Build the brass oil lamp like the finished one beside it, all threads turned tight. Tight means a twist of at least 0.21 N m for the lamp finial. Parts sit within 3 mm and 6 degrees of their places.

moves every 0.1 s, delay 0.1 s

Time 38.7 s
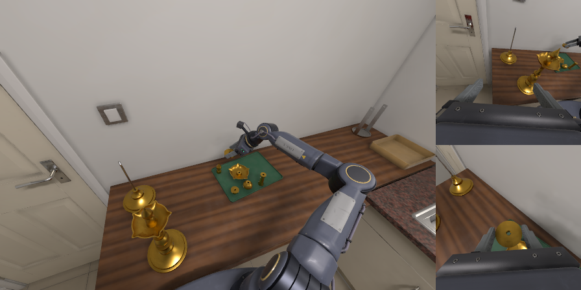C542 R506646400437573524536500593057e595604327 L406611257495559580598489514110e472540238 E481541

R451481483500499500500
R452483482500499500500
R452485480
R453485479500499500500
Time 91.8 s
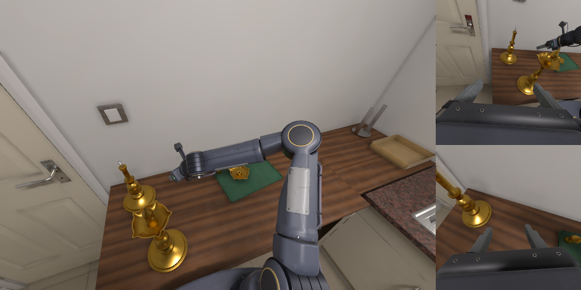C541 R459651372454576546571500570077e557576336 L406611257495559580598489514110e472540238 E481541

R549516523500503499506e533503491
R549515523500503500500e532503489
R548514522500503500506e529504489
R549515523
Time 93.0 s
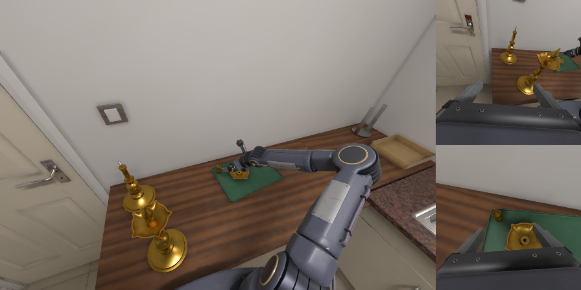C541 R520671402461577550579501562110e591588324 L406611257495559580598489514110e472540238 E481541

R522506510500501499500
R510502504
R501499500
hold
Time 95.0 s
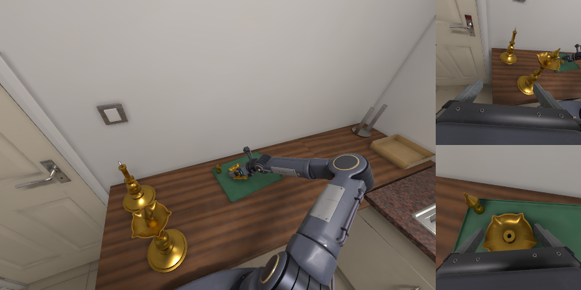C541 R526686405461577550580500561110e592597327 L406611257495559580598489514110e472540238 E481541

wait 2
R499499499500500500460
R499499499500500500460
R499499499500500500460
hold
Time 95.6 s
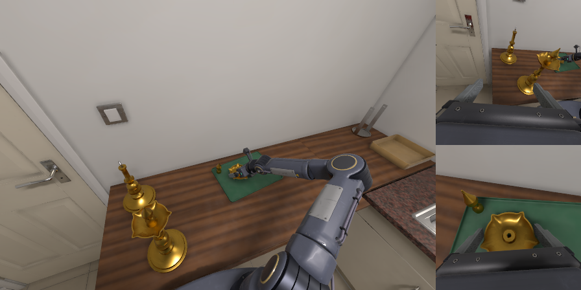C541 R526687405461577550580500560109e592598327 L406611257495559580598489514110e472540238 E481541

hold
R500498498501500500490
R500498498501500500490
R500499499500500500490
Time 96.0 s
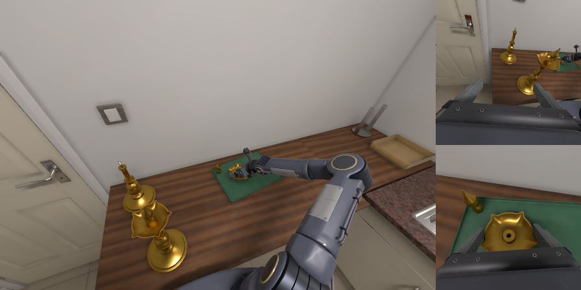C541 R526687405461577551580500560105e592597327 L406611257495559580598489514110e472540238 E481541

hold
hold
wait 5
R500498500
hold
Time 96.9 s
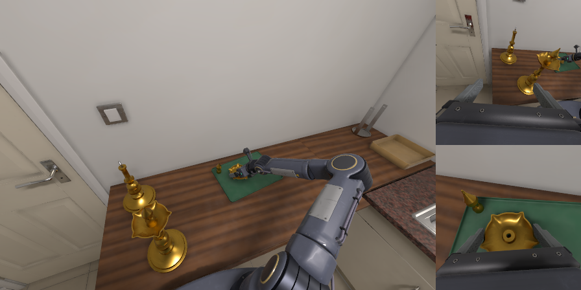C541 R526687405462577550580500560105e592598327 L406611257495559580598489514110e472540238 E481541

hold
hold
R498483497
R494467494
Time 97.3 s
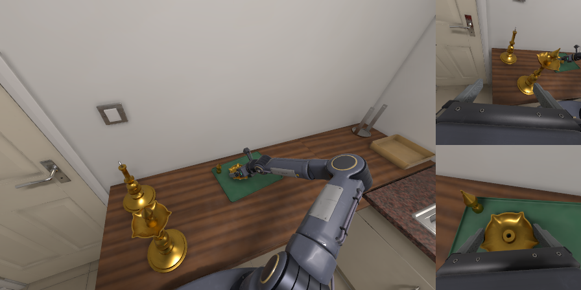C542 R526685405461577550580501560105e592596326 L406611257495559580598489514110e472540238 E481541

R485458485501499500500
R475458477501498500500e492466490
R467465471500498500500
R462471467500497500500
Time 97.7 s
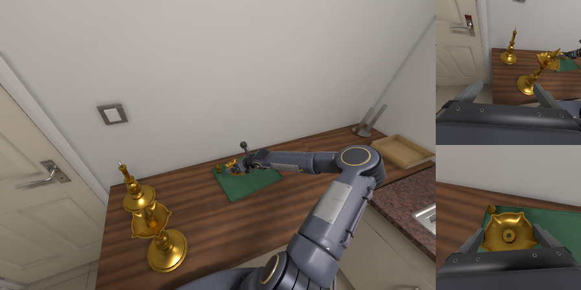C541 R519670398461577550579500561105e590586323 L406611257495559580598489514110e472540238 E481541

R458474467500497500500
R457474469500497500500
R457475471500497500500e482484501
R455475472500497500500e481488503
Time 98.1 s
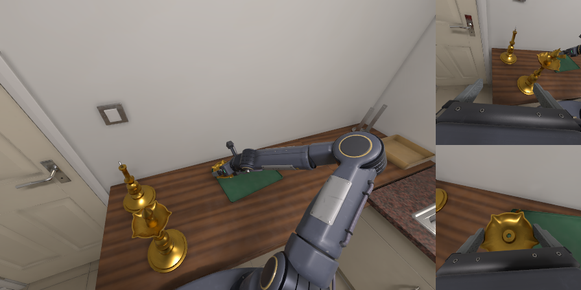C541 R499659384459577548576500565105e580572322 L406611257495559580598489514110e472540238 E481541

R454475475500498500500e479490505
R454475478500498500500
R453474479500497500500
R451474480500497501500
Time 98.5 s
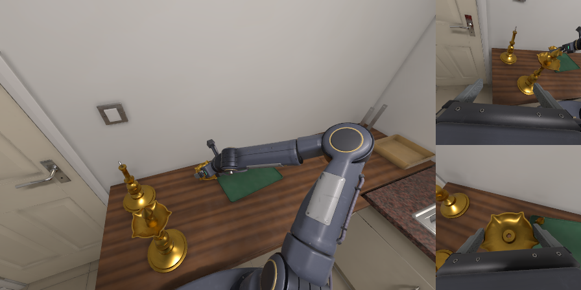C541 R479648375457577547574500568105e570567325 L406611257495559580598489514110e472540238 E481541

R451475482500497501500
R451475483500497500500
R451475483500497500500e468500512
R451475483501497501500e466502512
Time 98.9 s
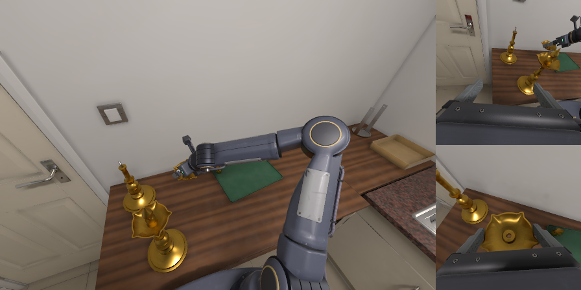C541 R458638367455578545571500571105e557566329 L406611257495559580598489514110e472540238 E481541

R453475484501498501500e465501509
R452475484500498500500
R452475484500497500500
R453476484
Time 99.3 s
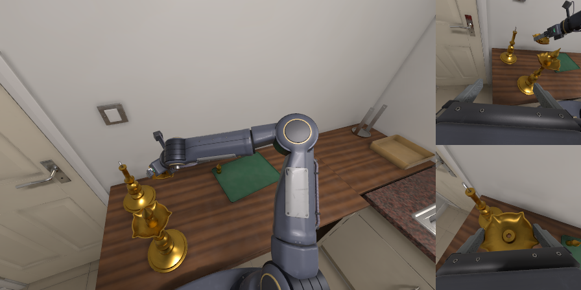C541 R437628361454577543568500573105e540567333 L406611257495559580598489514110e472540238 E481541

R453475484500498501500
R454476484500497501500
R461479486
R471484489501498500500
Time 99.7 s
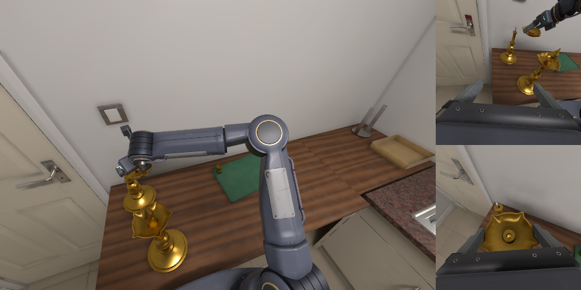C541 R419620355452577541566501575105e527568332 L406611257495559580598489514110e472540238 E481541

R486491494
R496496498
R501498500
hold
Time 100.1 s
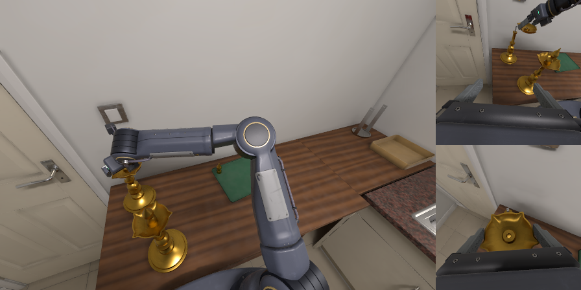C541 R413617354452577541565500576105e520568331 L406611257495559580598489514110e472540238 E481541

hold
hold
hold
R502498499
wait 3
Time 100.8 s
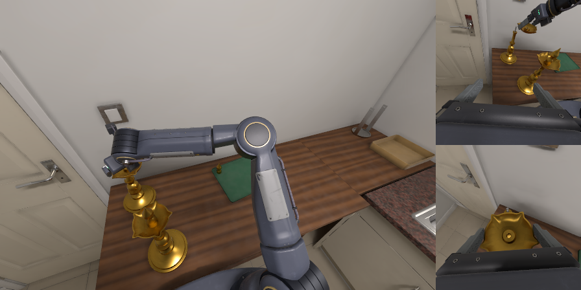C541 R413617354452577541565500576105e520568331 L406611257495559580598489514110e472540238 E481541

R492498506
R482498515
R475499521
R472499524
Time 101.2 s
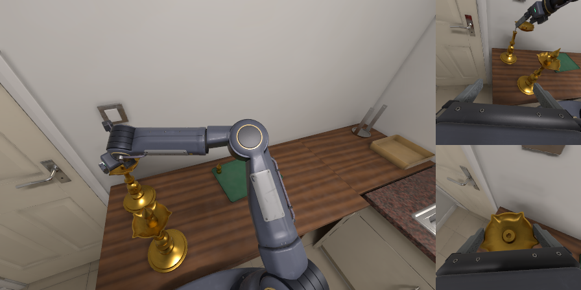C541 R406617360452577541565500576105e513572332 L406611257495559580598489514110e472540238 E481541

R477499520
R484500514
R492501507
R496502503
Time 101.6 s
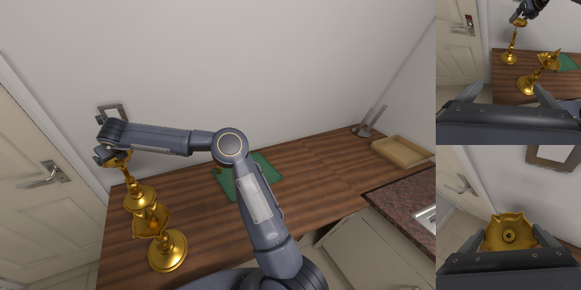C541 R399618366452577541565500576105e504577331 L406611257495559580598489514110e472540238 E481541

R499503501
R501506500
R502514499
R502520499
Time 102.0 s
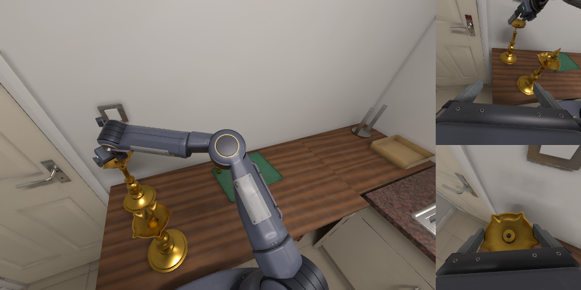C541 R398622367452577541565500576105e504579332 L406611257495559580598489514110e472540238 E481541

R501515499
R502505499
hold
hold
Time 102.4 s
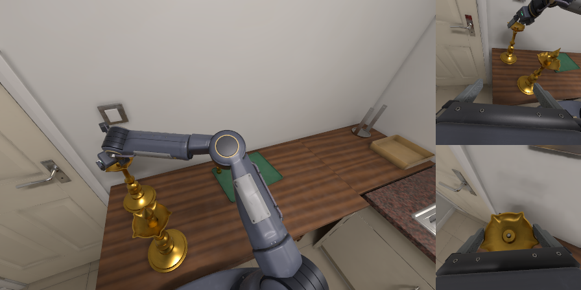C541 R398626367452577541565500576105e504580333 L406611257495559580598489514110e472540238 E481541

R501502498
R501506498
R502506498
R502501499
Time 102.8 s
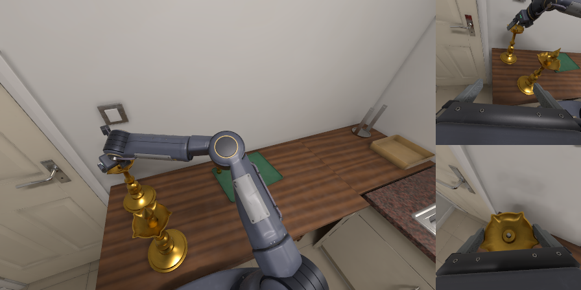C541 R398628367451577542565500576105e504581333 L406611257495559580598489514110e472540238 E481541

hold
hold
R502501499500500500510
hold
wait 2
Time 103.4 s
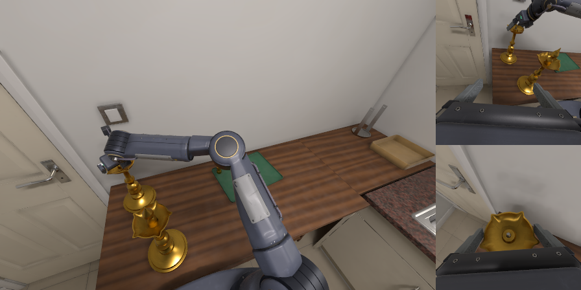C541 R398629367451577541565500576110e504581333 L406611257495559580598489514110e472540238 E481541

R501494499
R501483499
R504473497
R509468494500499499500e507490497
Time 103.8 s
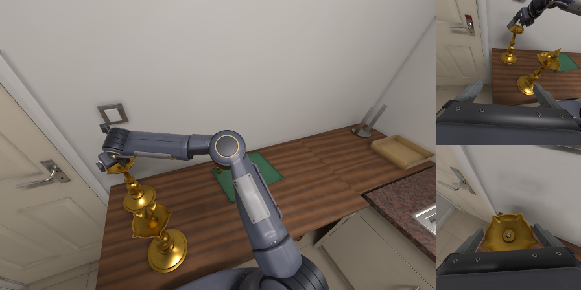C541 R399623367451577541565500576110e505579332 L406611257495559580598489514110e472540238 E481541

R520470495500496498495
R533478500500491495500
R542492507500487493490
R542510512500484492500
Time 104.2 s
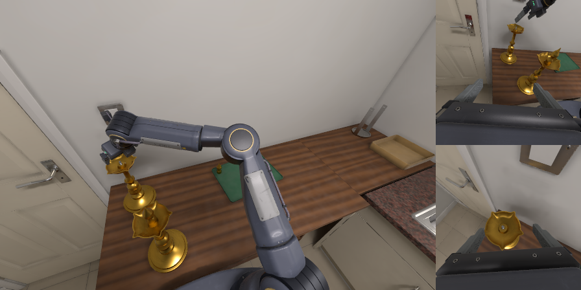C541 R410614367452580536555496583100e516575335 L406611257495559580598489514110e472540238 E481541

R541520516500483491494
R539523516500483491500
R538523515501484491495
R540524517501483491500
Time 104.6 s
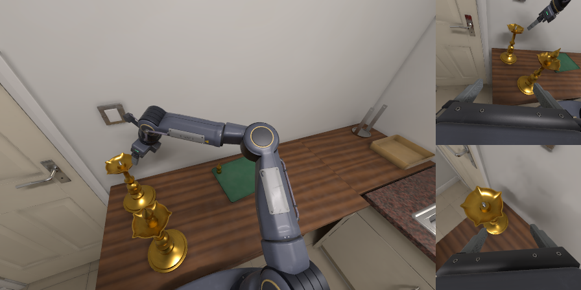C541 R427624374456586525532489594089e529580340 L406611257495559580598489514110e472540238 E481541

R539523517500483491494
R539524517500484491500
R539524517500484491495
R539523516501483491500
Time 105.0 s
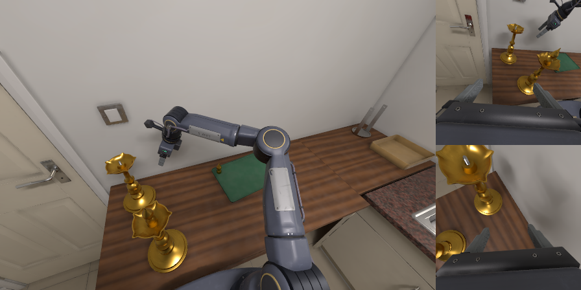C541 R444634381462591515506487599078e539586344 L406611257495559580598489514110e472540238 E481541

R540523516501483491495
R540524517500483491500
R540523517500484491494
R540523518501484491500
